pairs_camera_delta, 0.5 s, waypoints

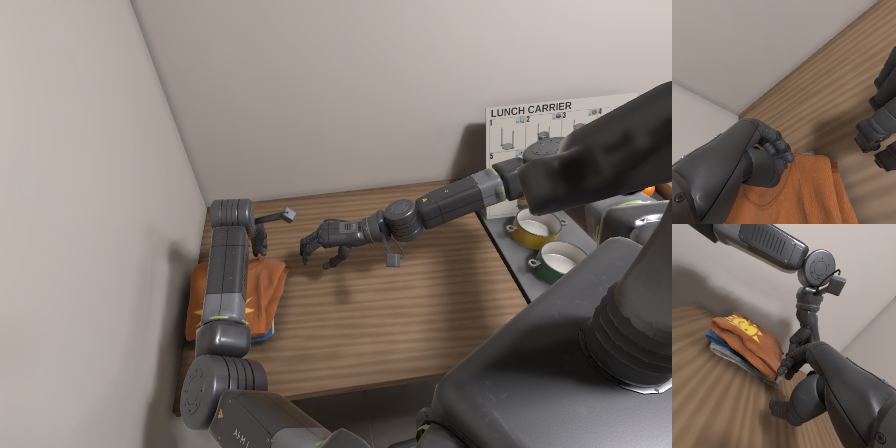R -44 86 890, -49 62 61, -87 -37 -33, 35, tips 15 22 124, 24 72 125, 6 72 125, -10 40 66, -21 39 59. L -180 71 919, 6 77 63, 15 62 -77, 0, tips 16 -56 115, 23 -50 121, 5 -46 115, -10 -41 65, -21 -40 58. Base. Camera 764, -4 -72 -69

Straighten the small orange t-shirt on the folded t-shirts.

R: position x=+0 y=+0 z=+0 rotation rx=+0.0 ry=+0.0 rz=+0.0 grip=+1 thumb thumb_x=+0 thumb_y=+0 thumb_z=+0 index index_x=+0 index_y=+1 index_z=+0 middle middle_x=+0 middle_y=+0 middle_z=+0 ring ring_x=+0 ring_y=+0 ring_z=+0 little little_x=+0 little_y=+0 little_z=+0 | L: position x=+21 y=+20 z=-27 rotation rx=+1.9 ry=-0.1 rz=+0.0 grip=+34 thumb thumb_x=-3 thumb_y=+34 thumb_z=+8 index index_x=+3 index_y=-22 index_z=+6 middle middle_x=+1 middle_y=-25 middle_z=+11 ring ring_x=+0 ring_y=+0 ring_z=+1 little little_x=+0 little_y=+0 little_z=+1 | base forward=+0 left=+0 turn_left=+0.0
